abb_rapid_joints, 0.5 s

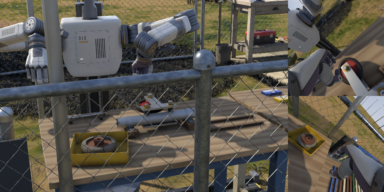R joints 99 47 -80 101 -111 82 -127, 609 -205 223, 0 0 -100, 100 0 0, 45, tips 15 17 124, 24 76 126, 6 77 125, -10 40 66, -21 39 59. L joints 111 35 -112 87 135 -107 -132, 467 198 156, 0 0 -100, 100 -3 0, 12, tips 18 -28 106, 17 -66 108, 6 -43 74, -10 -41 66, -21 -40 59. Torso joints 594. Base. Camera 2090 -86 651, -94 16 -31, 17 98 -2
T_ROB_R: MoveAbsJ [98.7,47.4,-80.4,100.9,-111.0,82.4,-126.5], vmax, fine, tool0;
T_ROB_R: g_MoveTo 44.6;
T_ROB_R: Set_thumb [14.7,16.8,124.1];
T_ROB_R: Set_index [23.7,76.2,125.6];
T_ROB_R: Set_middle [6.2,76.7,124.9];
T_ROB_R: Set_ring [-9.8,40.0,65.9];
T_ROB_R: Set_little [-21.3,38.8,59.3];
T_ROB_L: MoveAbsJ [110.7,34.7,-111.6,86.8,134.9,-107.4,-131.6], vmax, fine, tool0;
T_ROB_L: g_MoveTo 11.9;
T_ROB_L: Set_thumb [17.8,-27.6,106.4];
T_ROB_L: Set_index [17.4,-65.9,108.2];
T_ROB_L: Set_middle [6.5,-43.1,74.2];
T_ROB_L: Set_ring [-10.0,-40.7,65.8];
T_ROB_L: Set_little [-21.2,-39.5,59.3];
Set_torso [594.2];
Set_base [0.0,0.0,0.0];

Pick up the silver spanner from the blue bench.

T_ROB_R: g_MoveTo 44.5;
T_ROB_R: Set_thumb [14.8,16.9,124.2];
T_ROB_R: Set_middle [6.3,76.6,124.9];
T_ROB_R: Set_ring [-9.8,40.1,65.2];
T_ROB_R: Set_little [-21.0,38.9,58.5];
T_ROB_L: g_MoveTo 95.0;
T_ROB_L: Set_thumb [16.8,10.6,122.9];
T_ROB_L: Set_index [22.8,-105.7,124.3];
T_ROB_L: Set_middle [5.2,-99.8,125.3];
T_ROB_L: Set_little [-21.8,-39.6,59.0];
